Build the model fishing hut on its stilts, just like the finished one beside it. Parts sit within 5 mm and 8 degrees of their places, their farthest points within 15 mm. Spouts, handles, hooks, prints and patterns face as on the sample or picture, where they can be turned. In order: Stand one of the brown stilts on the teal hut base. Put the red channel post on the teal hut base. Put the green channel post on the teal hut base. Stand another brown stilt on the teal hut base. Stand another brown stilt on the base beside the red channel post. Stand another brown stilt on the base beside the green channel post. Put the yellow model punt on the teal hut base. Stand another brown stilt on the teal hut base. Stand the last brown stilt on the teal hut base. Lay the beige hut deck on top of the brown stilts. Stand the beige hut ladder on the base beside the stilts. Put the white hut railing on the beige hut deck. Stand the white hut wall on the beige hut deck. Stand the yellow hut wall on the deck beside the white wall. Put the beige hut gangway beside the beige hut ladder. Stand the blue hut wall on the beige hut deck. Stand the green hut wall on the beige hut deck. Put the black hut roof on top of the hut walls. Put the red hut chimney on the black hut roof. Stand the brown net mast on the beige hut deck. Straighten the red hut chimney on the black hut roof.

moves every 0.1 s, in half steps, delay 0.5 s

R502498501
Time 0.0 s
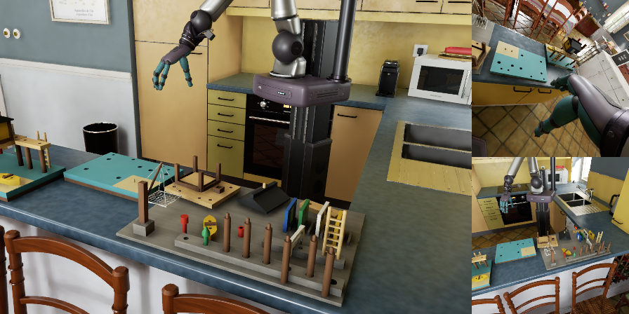C521 R452560576500600500419500441096t515488623i521606624m504606625r487607622l472604602e531444599

hold
R497496500500500503500
R491494498499500504500
R485490493498500509500
R478486490500500513500
R472482487500500516500
R466478488502500517500
R463474485502502520500
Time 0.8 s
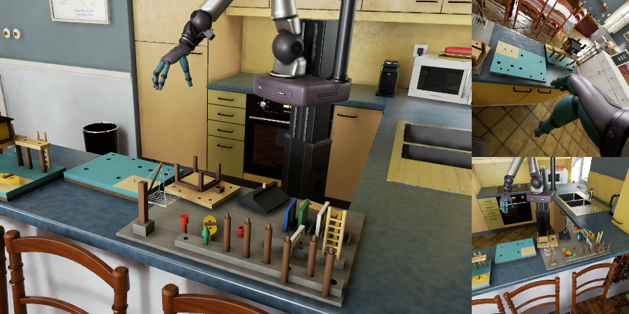C521 R451560576499600500419500441096t515488623i521606624m504606625r487607622l472604602e531444599

R460472486504502521500
R460470486505504522500
R460470486506504521500
R463470488509506520500
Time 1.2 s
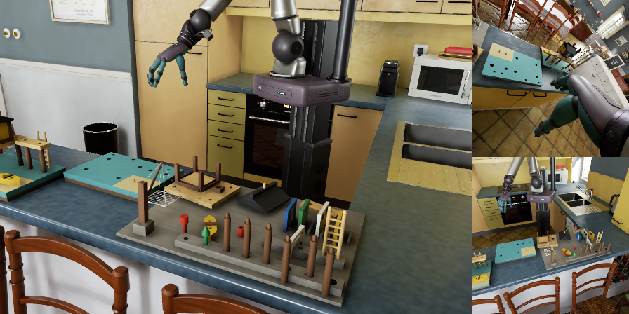C521 R446557574491600500419493441096t515488623i521606624m504606625r487607622l472604602e531444599

R467472486510506516500e501500496
R476476488511506512500e500500500
R483480486512506507500e500500503
R493486484512506502500
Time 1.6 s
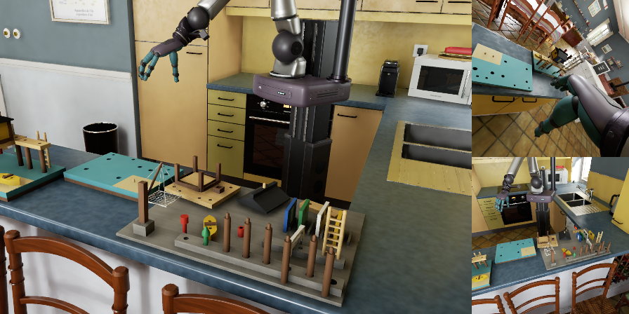C521 R439553571479598503420485442096t515488623i521606624m504606625r487607622l472604602e531444599

R502492478511502496500
R511494473510500490500e501500498
R518498468510496488500e501500496
R530500457505492484500e503500493
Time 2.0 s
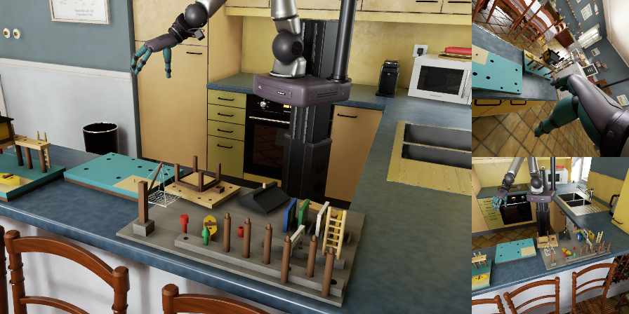C521 R433548569472595510419482444096t515488623i521606624m504606625r487607622l472604602e531444598

R539502449504488480500e501500496
R544502443501484480500e501500498
R546500440496480479500e500500500
R549498437494478479500
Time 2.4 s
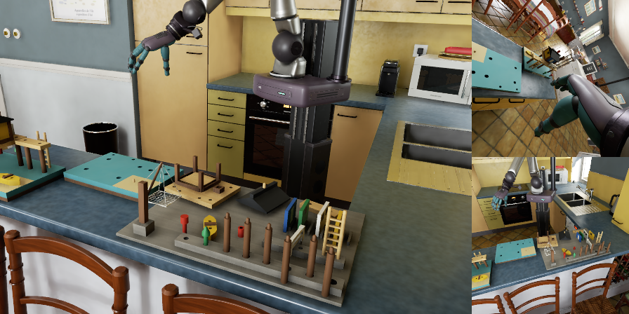C521 R434547565475595517418488444096t515488623i521606624m504606625r487607622l472604602e531444598

R550496435492476481500e500500500
R549492434491476482500e500500497
R547488435488476483500e501500496
R544486440487476487500e501500498
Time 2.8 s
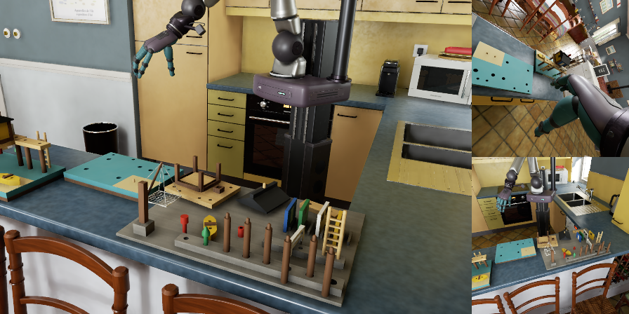C521 R440548557484597517421498439096t515488623i521606624m504606625r487607622l472604602e531444598

R539484446486478489500
R535484454486480491500
R527486463489484494500e500500500
R521488471491488495500
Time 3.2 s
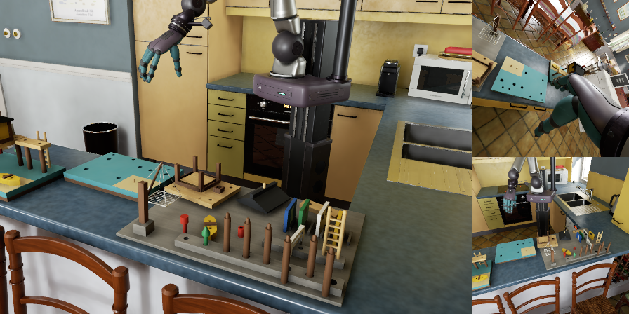C521 R450547544494599510432503427096t515488623i521606624m504606625r487607622l472604602e531444598

R515492481
R508494491497496497500
R504496498498498499500
hold
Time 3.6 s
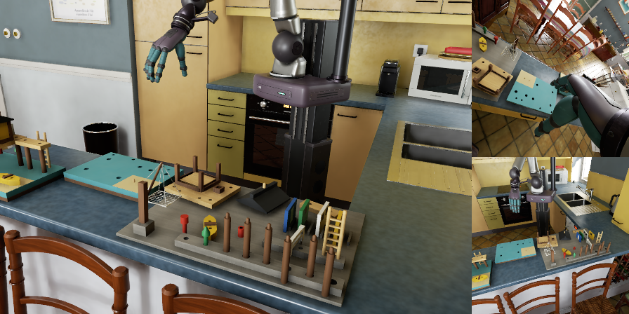C521 R455545536498600503440502420096t515488623i521606624m504606625r487607622l472604602e531444598

hold
hold
hold
R503498505
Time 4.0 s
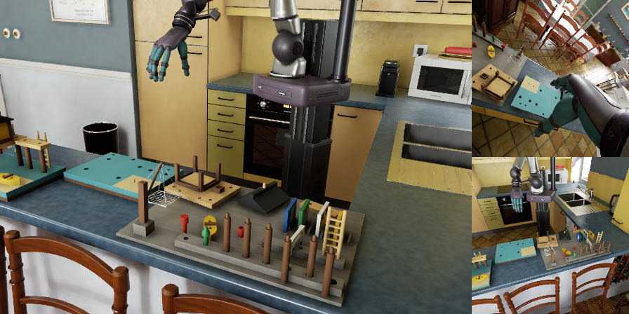C521 R457544532500600501444500417096t515488623i521606624m504606625r487607622l472604602e531444598

hold
hold
R502498504
hold
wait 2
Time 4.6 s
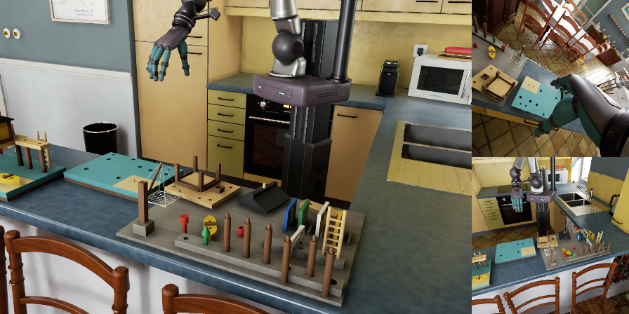C521 R457544532500600500444500417096t515488623i521606624m504606625r487607622l472604602e531444598

Rr500498500
Ri501500500m501500500r500475500l501490505
Ri502500500m502500500r501445484l504460505
Rr502440459l507438484
Ri502500500r502461446l506447457
Rr502487461l503475456
Rl500497472
Rr500500496l500500492
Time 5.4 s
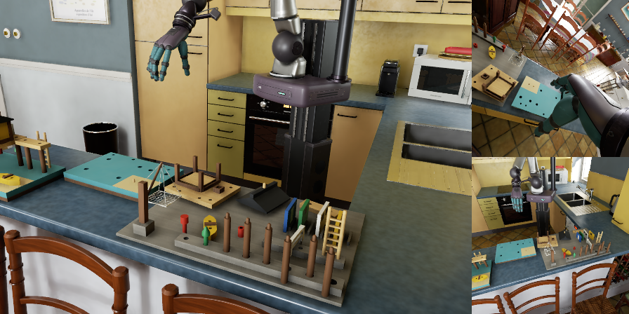C521 R458544532500600500444500417096t515488623i522605624m504606625r487591622l472599605e532444598

Rl501500498 B501500501
Rr500500499l501500498 B504501509
B509502522
B515504537
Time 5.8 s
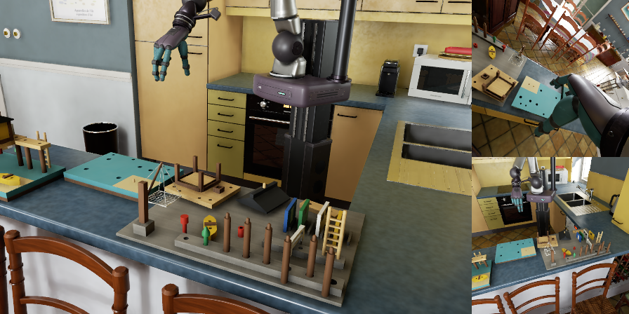C521 R458544532500600500444500417096t515488623i524605624m506606625r490540568l479538566e532444598

B521505550
B525507561
B528508568
B529508572
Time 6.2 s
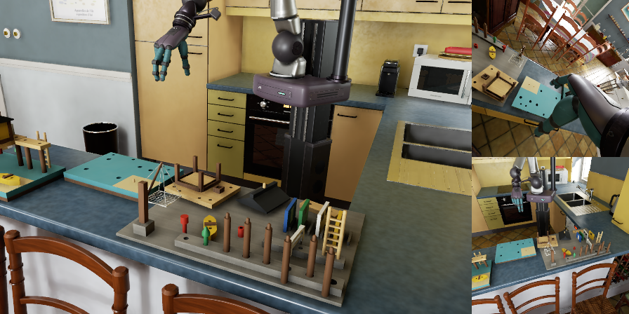C521 R459544530500600500446500416096t515488623i524605624m506606625r490540566l479539561e531444596

B530508572
B528508570
B526508564
B522507555
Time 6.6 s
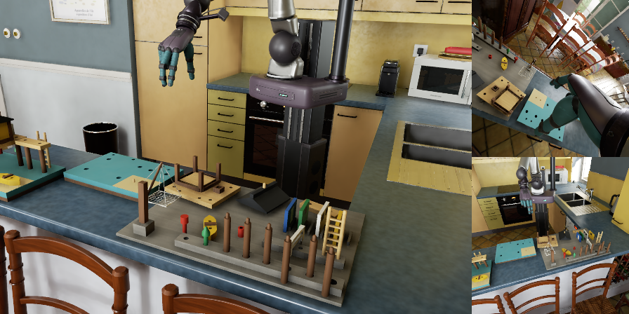C521 R468544507500600500460500409096t515488623i524605624m506606625r490540566l479539560e529444582

B518505544
B512503530
B506501515
hold
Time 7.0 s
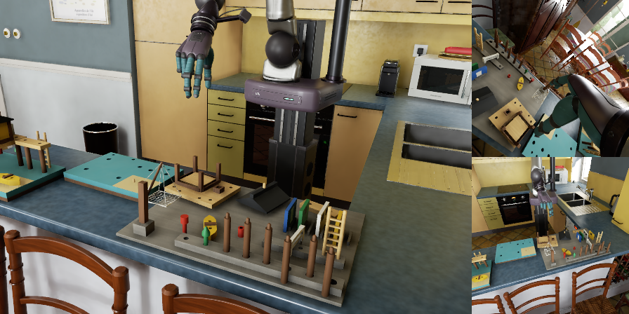C521 R486544478500600500480500402096t515488623i524605624m506606625r490540566l479539560e530444566

hold
hold
hold
hold
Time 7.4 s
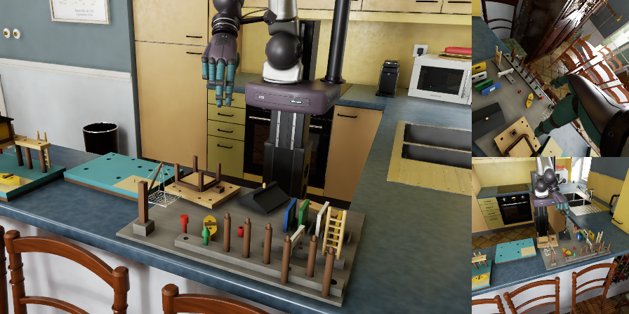C521 R499544464500600500492500400096t515488623i524605624m506606625r490540566l479539560e532444558

R500498503
hold
Re503506505
Re505512507
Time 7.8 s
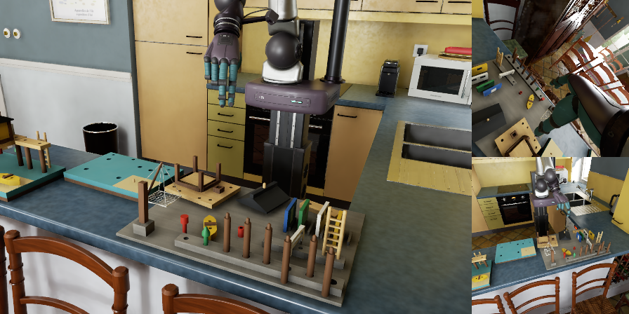C521 R499544465500600500492500400096t515488623i524605624m506606625r490540566l479539560e531444558

Re508518509
Re508522512
R500496503e510526513
Re511528514
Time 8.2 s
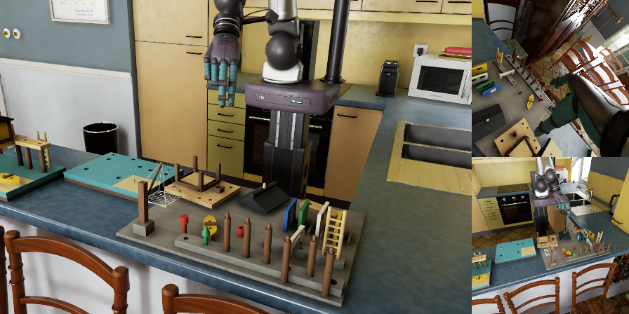C521 R499544465500600500492500400096t515488623i524605624m506606625r490540566l479539560e531444558

Re510532516
Re512536517
Re512540517
Re512544517
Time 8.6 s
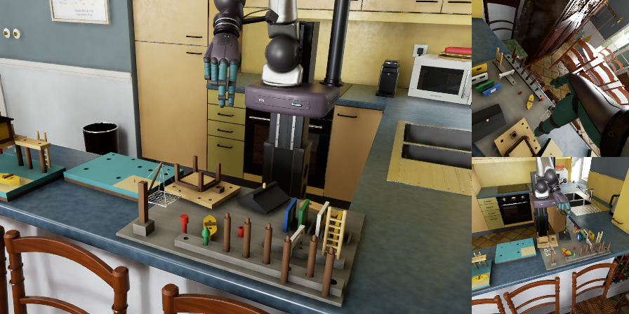C521 R499544465500600500492500400096t515488623i524605624m506606625r490540566l479539560e533447560

Re510546519
Re510548519
Re509550518
Re509550518
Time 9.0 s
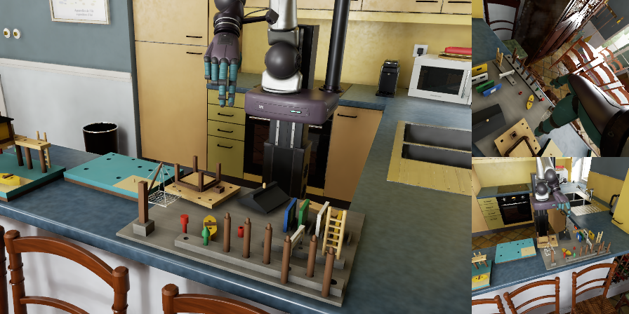C521 R499544465500600500492500400096t515488623i524605624m506606625r490540566l479539560e535453563

Re509550515
Re507550513
Re506550512
Re506550512
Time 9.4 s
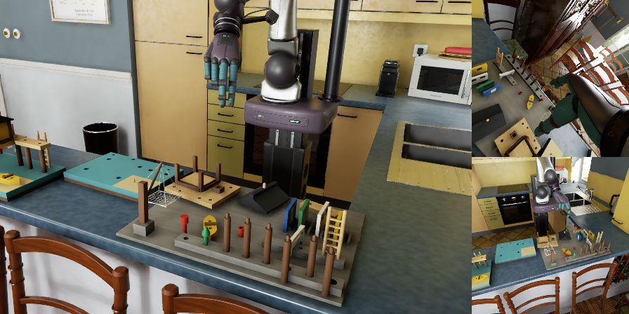C521 R499544465500600500492500400096t515488623i524605624m506606625r490540566l479539560e536459565

Re505550509
Re505550509
Re504550508
Re503550505
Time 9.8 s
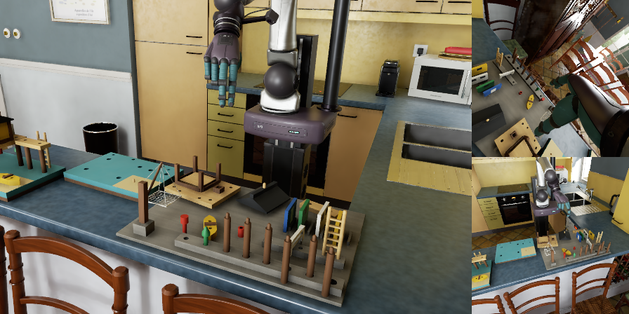C521 R499544465500600500492500400096t515488623i524605624m506606625r490540566l479539560e537468567

Re503550505
Re502550504
R500500503e502552504
Re500552503
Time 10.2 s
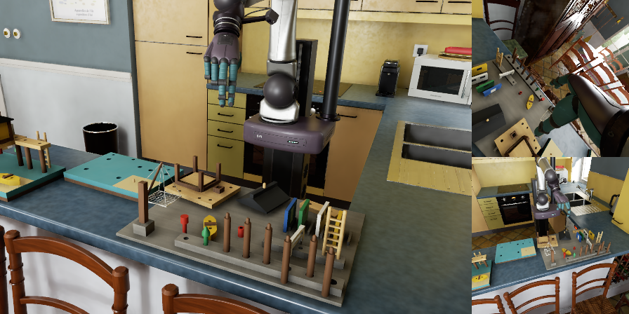C521 R499544465500600500492500400096t515488623i524605624m506606625r490540566l479539560e538476569

Re502550501
Re500544500
Re500536500
Re498528499
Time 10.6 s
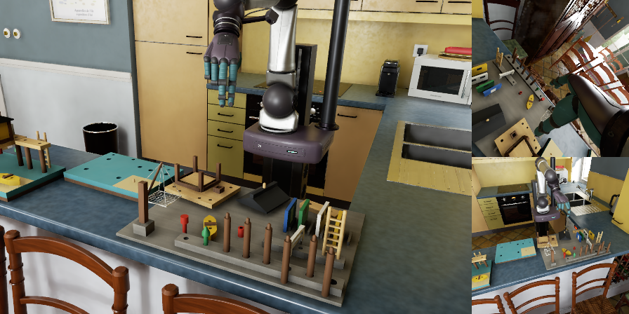C521 R499544465500600500492500400096t515488623i524605624m506606625r490540566l479539560e539487570

hold
Re500516500
hold
hold
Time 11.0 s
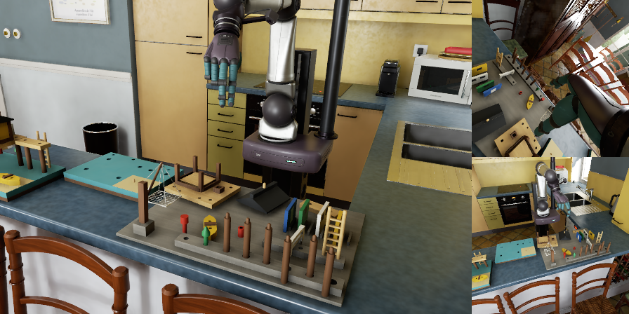C521 R499544465500600500492500400096t515488623i524605624m506606625r490540566l479539560e539494571

hold
hold
R499500494t500509501i500488501m500491500
R501500483500502500500t500512501i500485501m500488500
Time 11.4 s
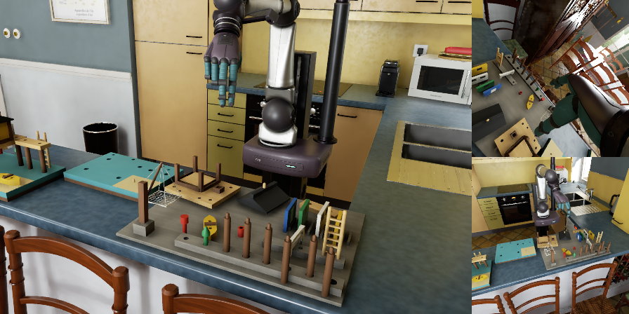C521 R499544465500600500492500400096t515488623i524605624m506606625r490540566l479539560e539497570

R501508464500504500500t500513501i500487500m500488500
R502520450500506500500t500512500i500489500m500488500
R501538432500508500500t500513500i500488500m500488500
R502554419500508500500t500512500i500488500m500488500
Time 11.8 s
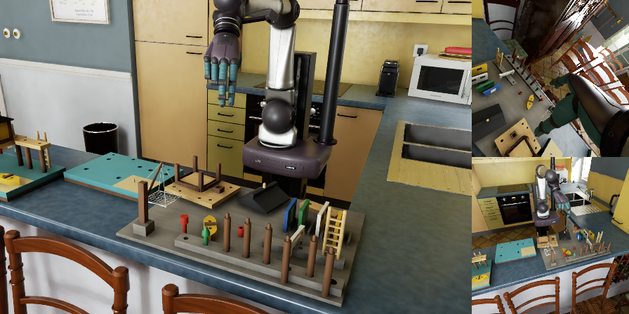C521 R499544464500600500492500400096t515490624i524602625m506605625r490540566l479539560e539498570

R502570406499510502500t500512500i500488500m500488500
R504582397497512500500t500511500i500488500m500488500
R505592393497512500500t500510500i500490500m501488500
R505598393498512499500t500509500m501493500
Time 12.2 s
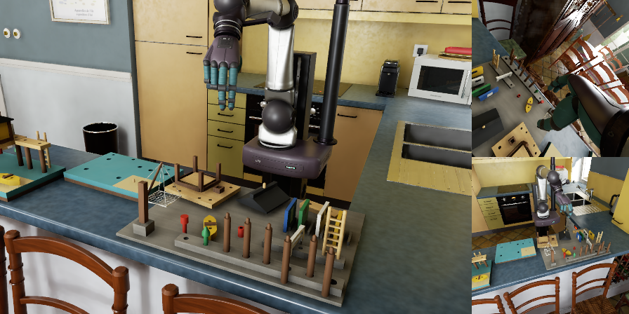C521 R499546458500600501490501401069t515504624i524587625m506590625r490540566l479539560e537498566

R504600400500510500500t500503500m500495500
R502598412499510502500t500503500m500497500
R503590430499508502500i500498500
R502578450497506500500t501508498i499495499m500496498r500500498l500501498
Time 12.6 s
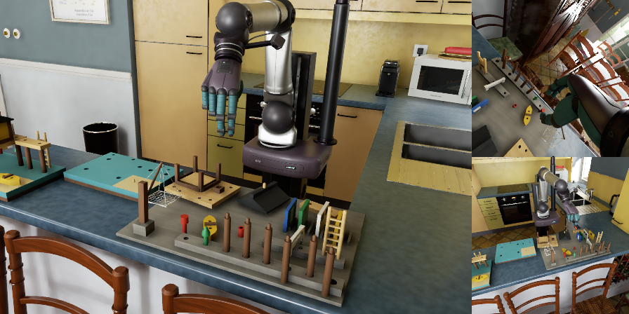C521 R500560439500600500483500402036t515520624i524569626m506573625r490540566l479539560e532502550

R501564467t500503499i500499499m500498499r499500500l500500499
R500550482t500501500i500502500m500500501r500500501
R501532493m500501501r500500501l500500501
R500518500
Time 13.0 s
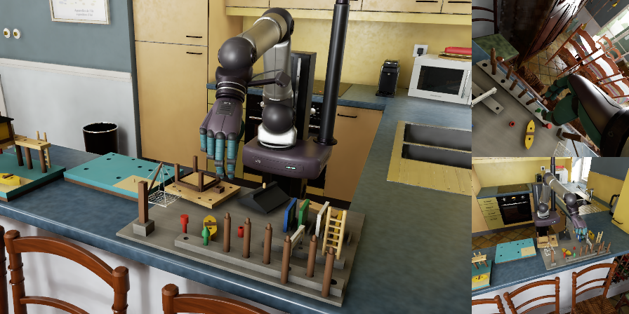C521 R500575425500600501477501403028t515524624i524567625m506568625r490540566l479539560e530508537

hold
hold
hold
hold
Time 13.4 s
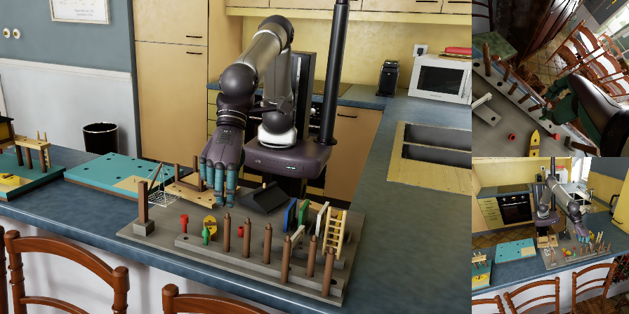C521 R501586418500600500475500403024t515528624i524567625m506567626r490540566l479539559e530513528

R499498502
hold
hold
hold
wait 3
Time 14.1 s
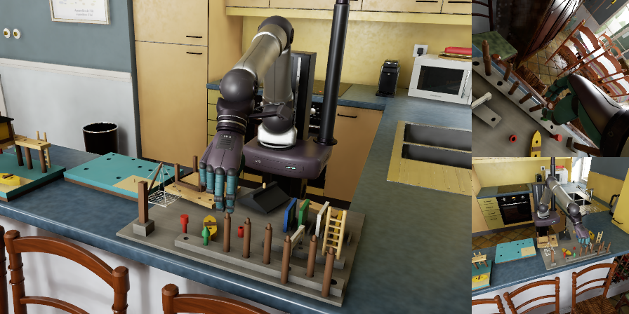C521 R501587418500600500476500403024t515527624i524567625m506566625r490540566l479539560e529513528

R497506503
R497516503500502500500
R497536503
R497552503
R497566503
R497572503
R499564502
R500550503t500505500i500496500m500495500
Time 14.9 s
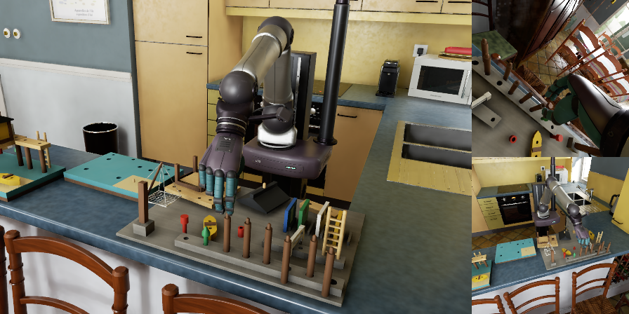C521 R500589418500600500475500403024t515527624i524567625m506566625r490540566l479539560e529514528

R500532503
R499520504i500495500m500495500
Rt500504500i500495500m500495500
Rt500503500i500495500m500495500
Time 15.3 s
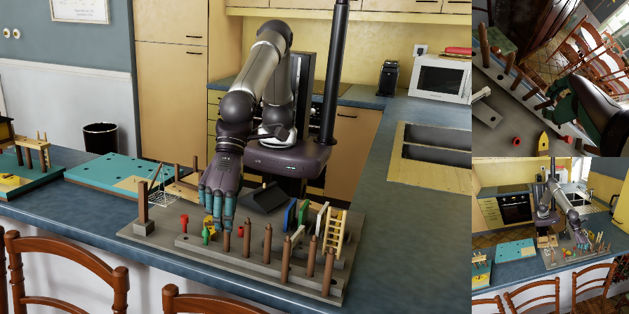C521 R500600418500600500475500403024t515527624i524567625m506566625r490540566l479539560e529516525

Rt500503500i500495500m500495500
Rt500504500i500495500m500495500
Rt500499500i500495500m500499500
Ri500495500
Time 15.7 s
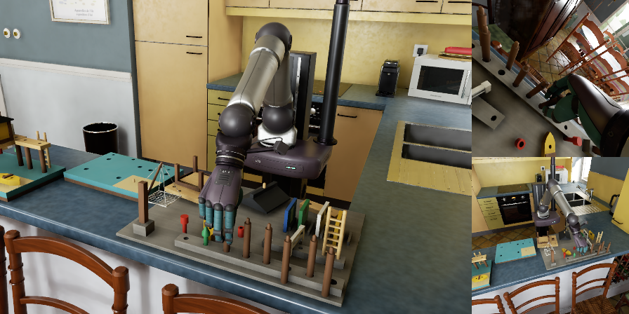C521 R500606418500600500475500403015t515532624i524562625m506561625r490540566l479539560e528517523

Rt500505498i499498499m500497498
Rt501513497i499498499m499494498r500500498l500500498
Rt501516496i499497498m499493497r500500497l501500497
Rt501513496i499495498
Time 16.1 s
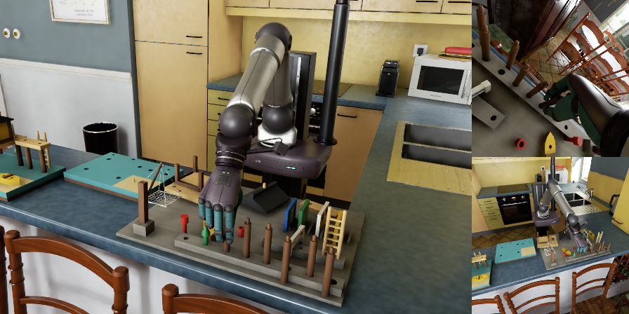C521 R500606418500600500475500403008t515534625i524557626m507557626r490540566l479539560e528517523

Rm500492497r500500497l501501497
Rr500500497
R500494503t500511497l500500498
R500484503r500500497l500500498
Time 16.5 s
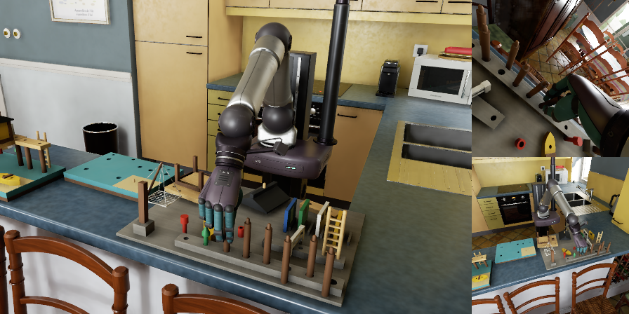C521 R500606418500600500475500403005t516536624i524556626m506556626r490540564l479539558e528517523

R499470504
R498454506r500501497l500501498
R491442521500502500500
R482434545500508500500
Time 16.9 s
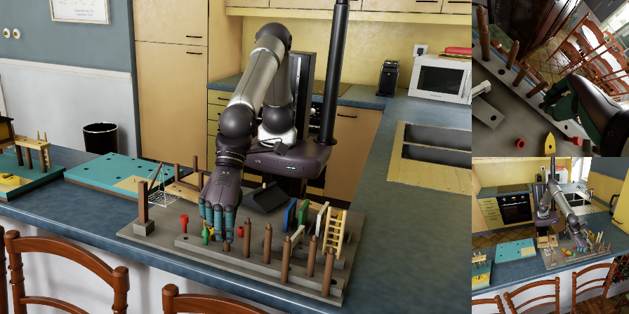C521 R500606418500600500475500403004t516536624i524555625m506556626r490540561l479540555e528517523

R466434573500512500500t499511496r500501498l500501498
R453438599500518500500
R440446619500522500500
R432454631500524500500r499502499
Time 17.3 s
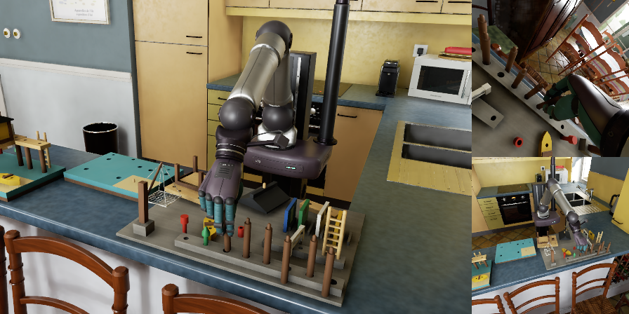C521 R500600419500600500474500403004t516536625i524555625m506556626r490541558l479541553e528515525

R423462636501526498500t499512496m499492496
R413468638501528498500t500514495i499494497m499491495
R407474636501528498500t500515494i498493497
R401478634502528501500t500516494m500490495
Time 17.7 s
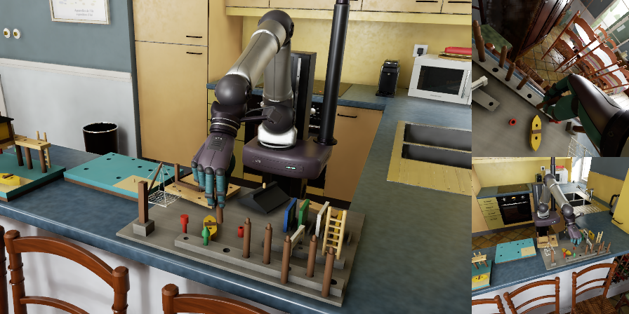C521 R493589433500600500466500406005t516536624i524555625m506556626r490541556l478542551e530507538

R397482630502528501500
R391486625502528501500t499513496i499495498m500492496
R384490620500530500500t499514495i499494498m500491496
R380494616500530500500
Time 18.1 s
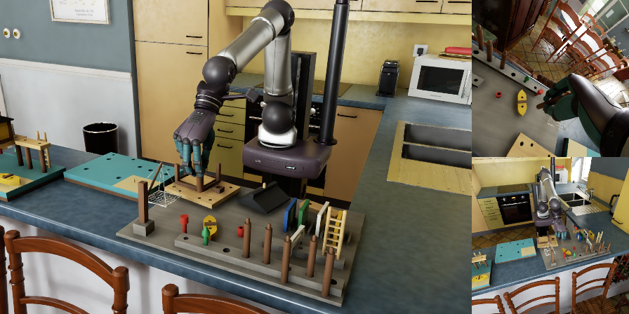C521 R481584453500600499453500412004t516536624i524554625m506556626r490543556l478542551e532502550

R374496611500530500500
R370498603500530500500
R365502596500530500500
R362508591500528500500
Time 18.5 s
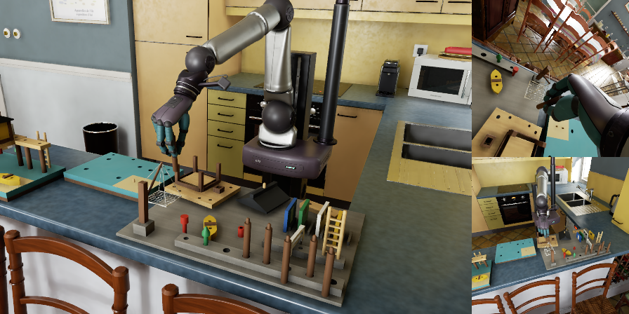C521 R461581477500600500437500422004t516536624i524555625m506556626r490543556l478542551e533499561

R358512586502528501500e435526463
R358516580502528501500e425532459
R359520571502526501500t500516494m499490495e418538459
R364526562500526500500
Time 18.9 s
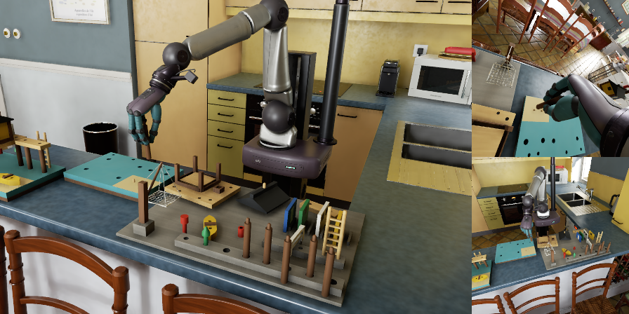C521 R439581495500600500425500434004t515536624i524554625m507556626r490543556l478542551e528500560

R377532552499522502500
R398536540499520502500
R422536532500514503500
R447536521500510503500
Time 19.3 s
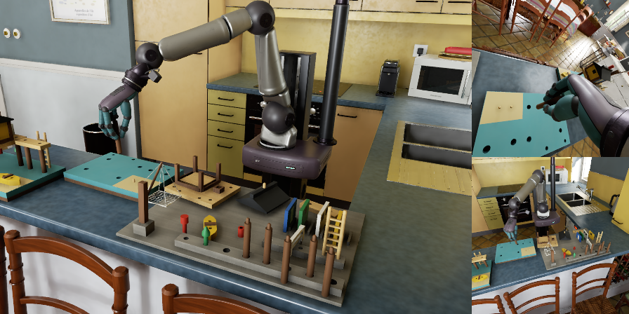C521 R415583508501600500415501447004t515536624i524554625m507556626r490543556l478542551e515505554

R469532513
R485522506
R496512502500502500500
hold
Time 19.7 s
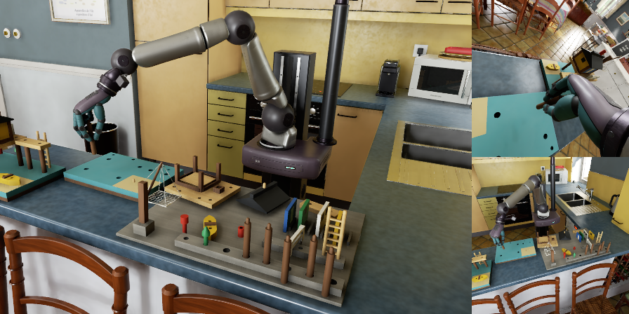C521 R397589515501600500410501457004t516536624i524554625m507556626r490543556l478542551e504511550

hold
R502498501
hold
hold
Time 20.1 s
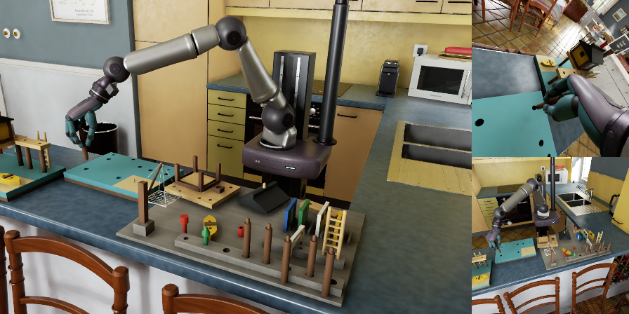C521 R391594517500600500408500460004t516536624i524554625m507556626r490543556l478542551e498515549

hold
hold
R504498501
R506498499
Rm499489494
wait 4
